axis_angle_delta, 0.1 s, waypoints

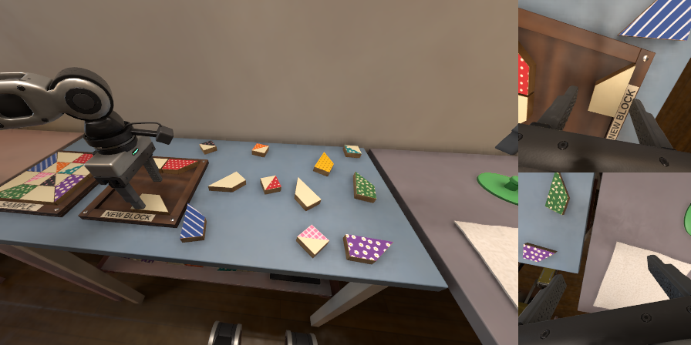R 390 -380 223, 0 0 -100, 44 -90 0, 110. L 360 287 64, 0 0 -100, -100 -6 0, 70. Base. Head 6 42. Camera 123 9 358, 73 7 -67, 10 -100 0

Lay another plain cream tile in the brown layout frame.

right position: 0.1 0.0 0.0; rotation: 0.35 -0.93 -0.15 0.7
left position: 2.4 -4.3 1.2; rotation: 0.00 0.00 1.00 10.3
base: 0.1 0.0 0.0
